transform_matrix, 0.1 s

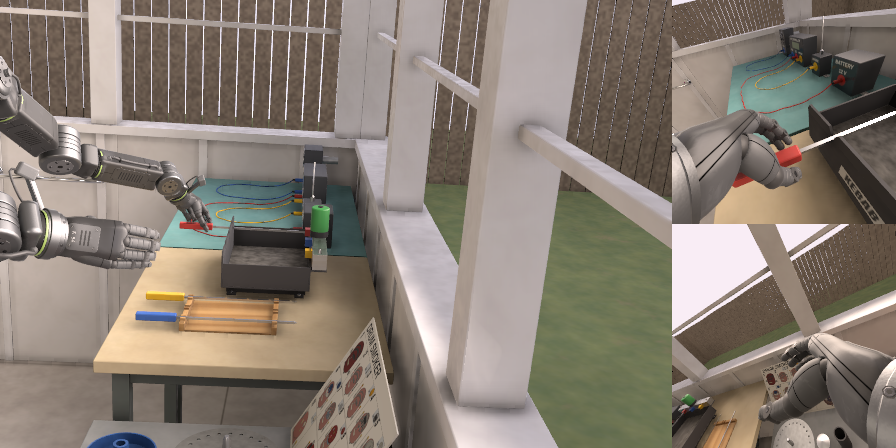R 462 -282 397, 24 91 -34, 97 -26 0, 64, tips 13 1 105, 18 78 106, 3 78 105, -10 78 102, -23 79 90. L 459 712 106, 48 -2 -88, 2 -100 3, 31, tips 12 -18 105, 20 -60 105, 6 -61 105, -8 -34 54, -18 -32 49. Base. Camera 695 -1350 753, 6 96 -29, 100 -4 7
right matrix: 0.089 0.966 0.241 0.462 0.333 -0.257 0.907 -0.282 0.939 -0.001 -0.344 0.397; gripper: 0.064; thumb: 0.013 0.001 0.105; index: 0.018 0.078 0.106; middle: 0.003 0.078 0.105; ring: -0.010 0.078 0.102; little: -0.023 0.079 0.090
left matrix: 0.876 0.021 0.482 0.459 0.034 -0.999 -0.019 0.712 0.481 0.033 -0.876 0.106; gripper: 0.031; thumb: 0.012 -0.018 0.105; index: 0.020 -0.060 0.105; middle: 0.006 -0.061 0.105; ring: -0.008 -0.034 0.054; little: -0.018 -0.032 0.049
base: 0.000 0.000 0.000

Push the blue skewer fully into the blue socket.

right gripper: 0.065; index: 0.018 0.077 0.106; middle: 0.003 0.077 0.105; little: -0.023 0.080 0.090
left matrix: 0.875 0.021 0.483 0.458 0.034 -0.999 -0.019 0.712 0.482 0.034 -0.875 0.115; gripper: 0.032; thumb: 0.012 -0.017 0.105; index: 0.019 -0.061 0.105; middle: 0.006 -0.062 0.105; ring: -0.008 -0.034 0.055; little: -0.018 -0.032 0.048
